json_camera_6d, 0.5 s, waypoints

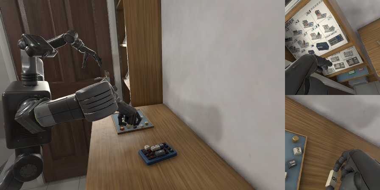R -60 153 849, 5 95 29, 99 -1 -15, 20, tips 17 23 107, 17 70 108, 7 45 63, -10 42 56, -22 42 51. L -347 -200 1209, 5 96 29, -87 18 -46, 96, tips 15 12 123, 21 -106 124, 4 -106 125, -13 -107 122, -28 -104 102. Base. Camera 451, -5 -96 -29
{"right": {"position": [-0.060, 0.153, 0.849], "rotation": [0.139, -0.298, 0.944, 0.989, -0.006, -0.148], "gripper": 0.020, "thumb": [0.017, 0.023, 0.107], "index": [0.017, 0.070, 0.108], "middle": [0.007, 0.045, 0.063], "ring": [-0.010, 0.042, 0.056], "little": [-0.022, 0.042, 0.051]}, "left": {"position": [-0.347, -0.200, 1.209], "rotation": [0.492, 0.226, -0.841, -0.869, 0.185, -0.459], "gripper": 0.096, "thumb": [0.015, 0.012, 0.123], "index": [0.021, -0.106, 0.124], "middle": [0.004, -0.106, 0.125], "ring": [-0.013, -0.107, 0.122], "little": [-0.028, -0.104, 0.102]}, "base": [0.000, 0.000, 0.000]}

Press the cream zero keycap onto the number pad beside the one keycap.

{"right": {"position": [-0.017, 0.180, 0.755], "rotation": [0.664, -0.251, 0.704, 0.745, 0.154, -0.649], "gripper": 0.004, "thumb": [0.018, 0.034, 0.103], "index": [0.019, 0.059, 0.104], "middle": [0.007, 0.045, 0.063], "ring": [-0.010, 0.043, 0.056], "little": [-0.021, 0.041, 0.052]}, "left": {"position": [-0.347, -0.200, 1.209], "rotation": [0.492, 0.226, -0.841, -0.869, 0.185, -0.459], "gripper": 0.096, "thumb": [0.015, 0.012, 0.123], "index": [0.021, -0.106, 0.124], "middle": [0.004, -0.106, 0.125], "ring": [-0.013, -0.107, 0.122], "little": [-0.028, -0.104, 0.102]}, "base": [0.000, 0.000, 0.000]}
